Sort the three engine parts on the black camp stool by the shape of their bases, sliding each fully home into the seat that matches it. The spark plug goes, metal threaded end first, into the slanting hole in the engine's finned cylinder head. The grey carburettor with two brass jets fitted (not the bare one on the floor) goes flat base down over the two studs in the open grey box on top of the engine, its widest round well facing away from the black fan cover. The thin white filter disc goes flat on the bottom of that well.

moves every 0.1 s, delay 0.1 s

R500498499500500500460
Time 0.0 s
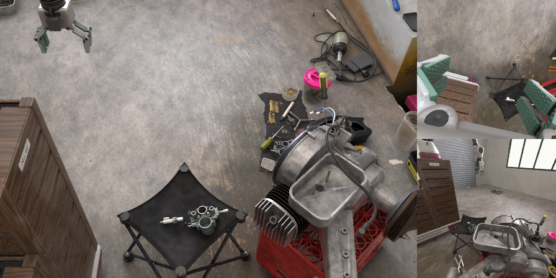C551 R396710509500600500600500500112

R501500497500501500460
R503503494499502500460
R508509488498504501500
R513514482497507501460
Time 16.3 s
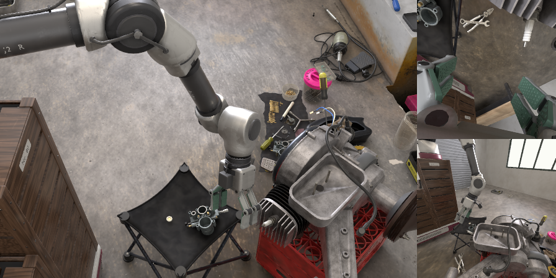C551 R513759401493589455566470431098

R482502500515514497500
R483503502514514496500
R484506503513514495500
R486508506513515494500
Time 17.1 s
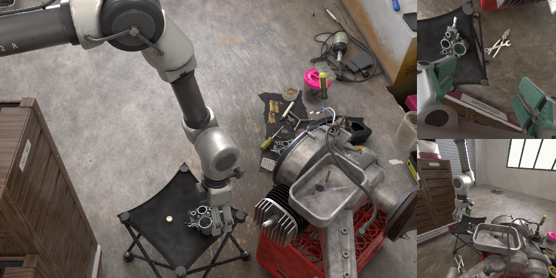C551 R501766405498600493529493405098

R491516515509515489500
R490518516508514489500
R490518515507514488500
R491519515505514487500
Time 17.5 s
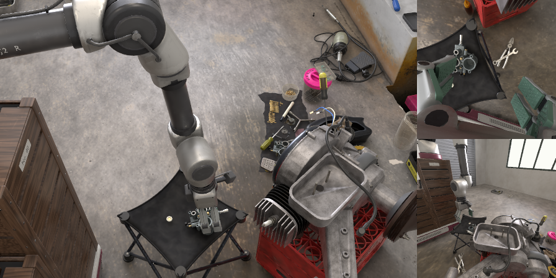C551 R498774411513599503509502400098

R491519515503514486500
R490519515502513485500
R490519516501512485500
R491519516499511484500
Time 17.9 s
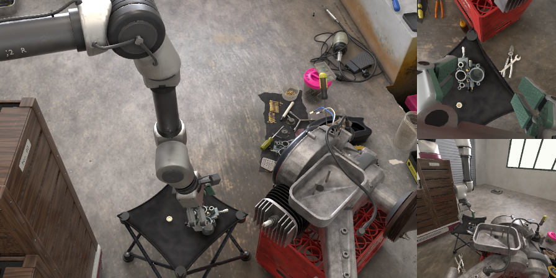C551 R494782417533594503490506401098

R491519515497510483500
R491518514495509483500
R491517513495508484500
R492515512495507485500
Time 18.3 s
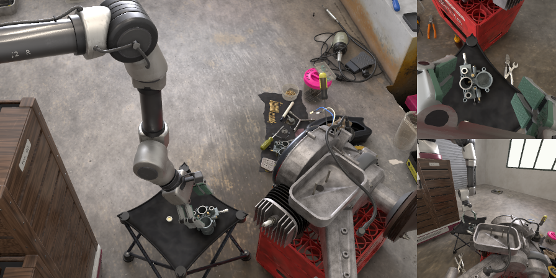C551 R491791424554584492477505403098

R493513510495506487500
R495509508495504489500
R496507506496503491500
R497504504498502494500
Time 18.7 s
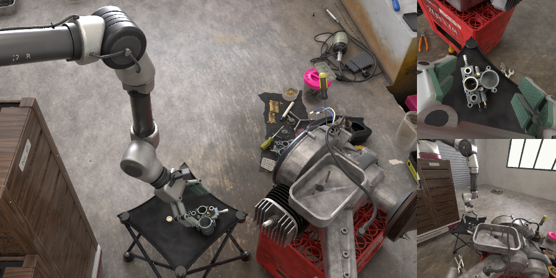C551 R489796428566572482471503404098

R497502503499502496500
hold
hold
hold
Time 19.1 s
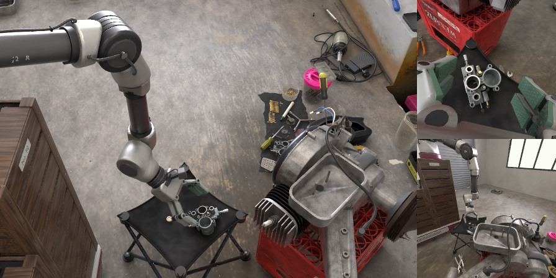C551 R488797429569569479469502405098

hold
R502500499
R504502499
R508506498
R510510497500499500500
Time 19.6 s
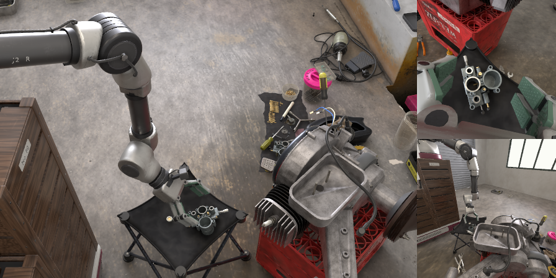C551 R489798429569569479469503405098

R513513496
R515513496
R514512496
R511510497
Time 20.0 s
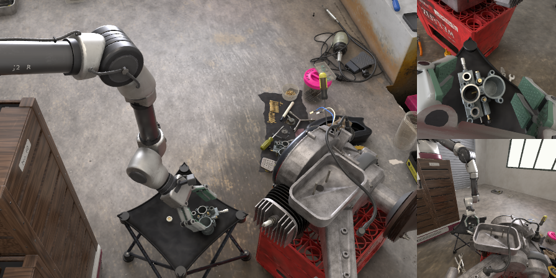C551 R495804427569569479469502405098

R507506498
R504502498
hold
hold
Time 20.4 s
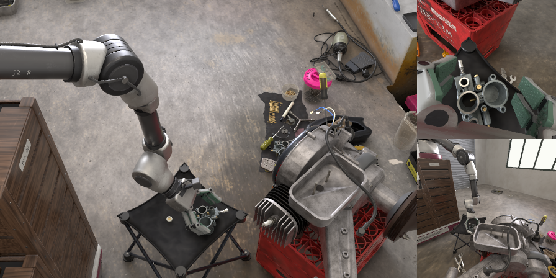C551 R498807426570569479469502405098

hold
R500499500500500500466
hold
hold
hold
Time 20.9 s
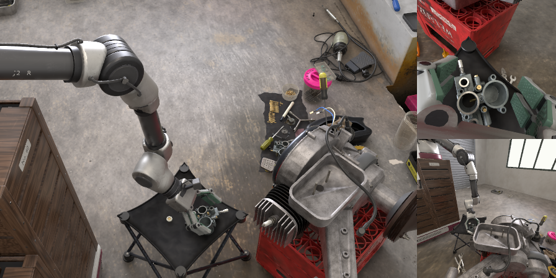C551 R498807426569569479469502405089

hold
hold
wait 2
R499494500
R499490500
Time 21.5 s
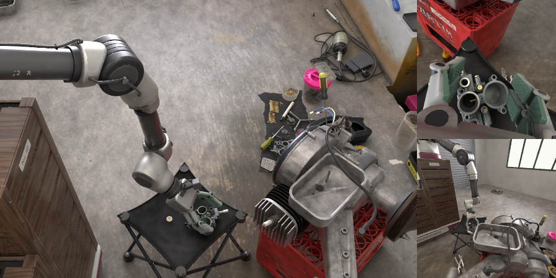C551 R498807426569569479469502405077

R500482499501500501500
R501475498501499502500
R503464496501498505500
R504455493502497507500
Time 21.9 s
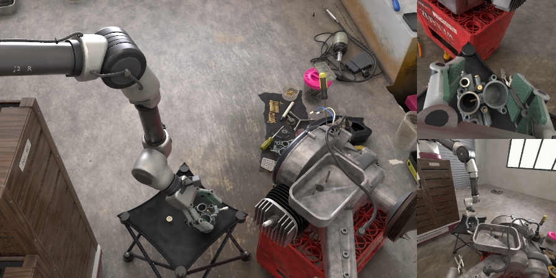C551 R498802426569570480470503405077

R506448490503496510500
R507445488504495511500
R508442487505495512500
R509442486505495512500
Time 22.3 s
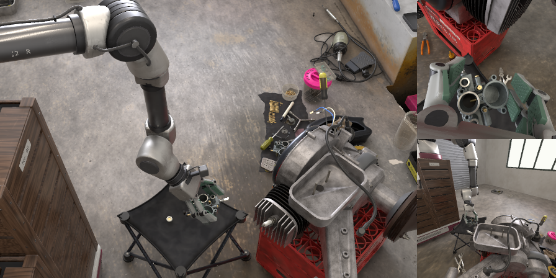C551 R500783423560579487476503403077

R511443486504494511500
R514444486504493509500
R520448486504493507500
R526452486504494505500
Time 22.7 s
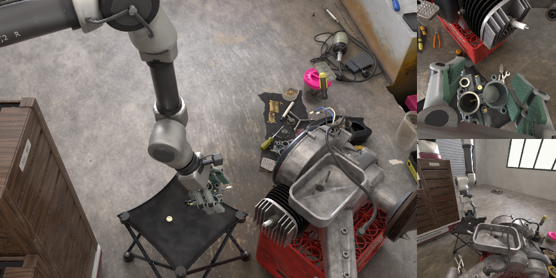C551 R504761417548588497484506402077

R535458486503494504500
R541462486501493502500
R546465487500492501500
R546467488499492500500
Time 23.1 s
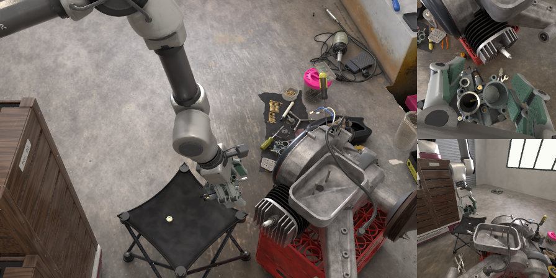C551 R520743411542591505494508401077

R542473490499493500500
R537479493499494499500
R534483497499493499500
R540484499498492498500
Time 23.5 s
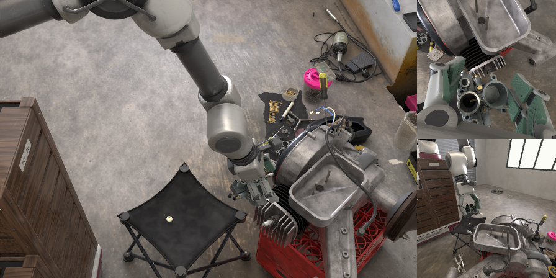C551 R535734408541591507503506400077

R549485501497490498500
R553487504495489498500
R554490506494489497500
R549494509494491496500
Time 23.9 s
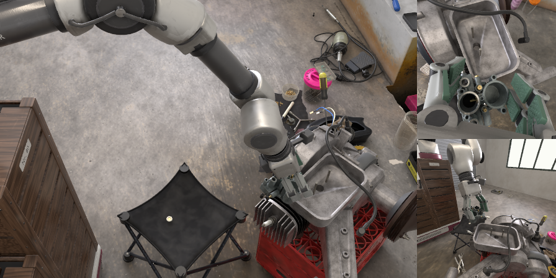C551 R554729408542590508516501401077

R542497510495494495500
R531499512496496496500
R522501511
R513501509499499499500
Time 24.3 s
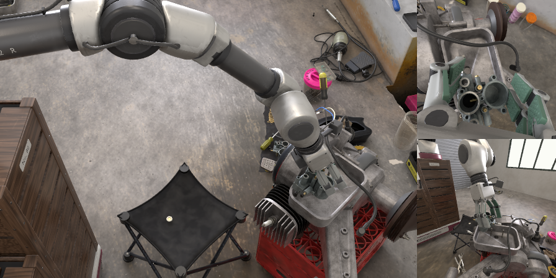C551 R572729412545589505526493404077

R507500505
R502499503
hold
R499497500
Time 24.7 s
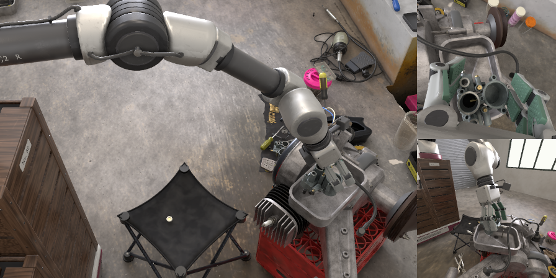C551 R576730414546589505527491404077

hold
hold
R500498500
R501499501
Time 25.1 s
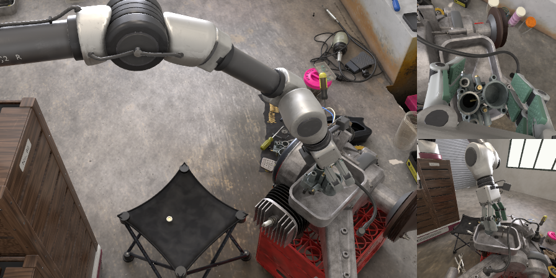C551 R576730415546589505527491404077

R503500503
R506500505
R508501508
R509501509501499499500
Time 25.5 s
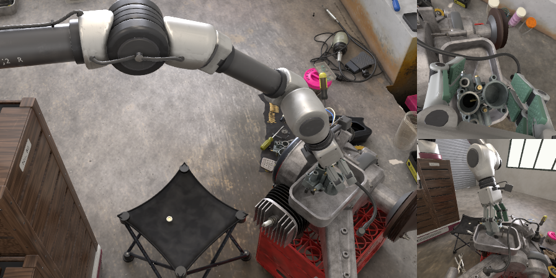C551 R578731416546589505527491404077

R507499508504499496500
R505498505506500493500
R502499503507500493500
R500500501507500493500
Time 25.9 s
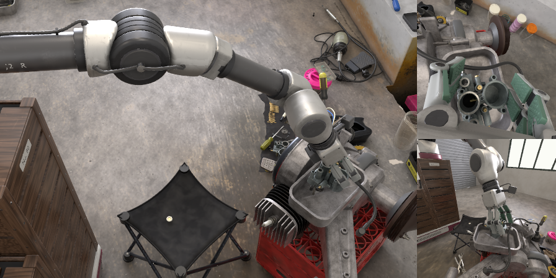C551 R582733419551586509527494404077

R499501499506500495500
R498501497504500497500
R498501498
R498501498
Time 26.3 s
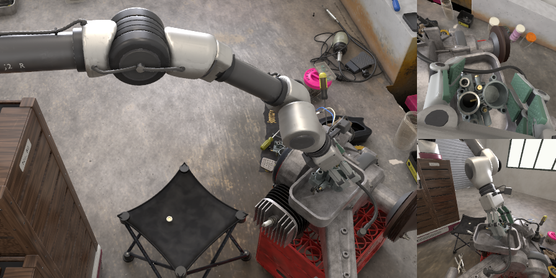C551 R582734420557580516527500404077

R498500499
R499499499
hold
hold
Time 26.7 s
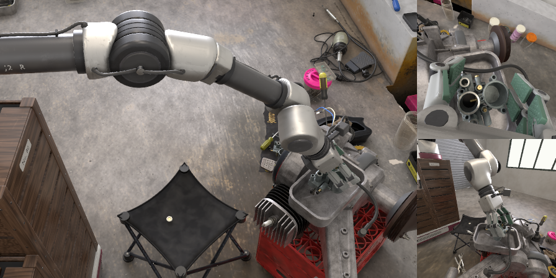C551 R582736419557580516527500404077

R498497499
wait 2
R499499499
R499502499
R498507499
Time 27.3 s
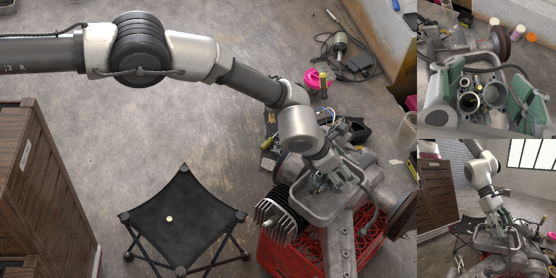C551 R582736419557580516527500404077

R499510500
R499513500
R498516499
R498514499
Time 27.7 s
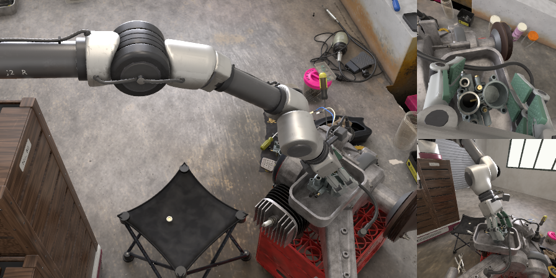C551 R582741420557581516527500404077

R499512499
R499507499
R498504499
R498501499
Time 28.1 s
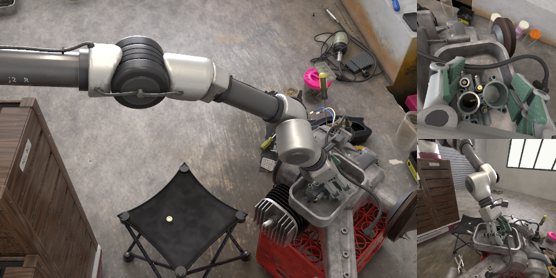C551 R582747420557580516527500404077

R499500499
R499499499
hold
hold
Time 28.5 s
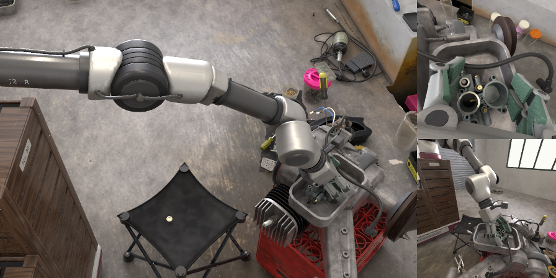C551 R582748420557580516527500404077

R498499499500500500510
R498499499500500500505
hold
hold
